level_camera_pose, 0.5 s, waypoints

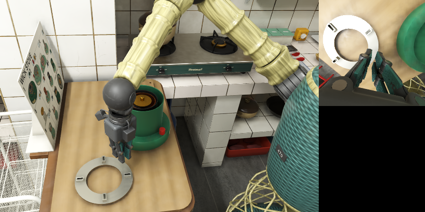R -76 707 628, 1 100 0, 72 -1 69, 12. Camera 800, 4 63 78, 100 -6 0
R481677407501600500572499569012

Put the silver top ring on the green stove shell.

R481681407500600500572500569012
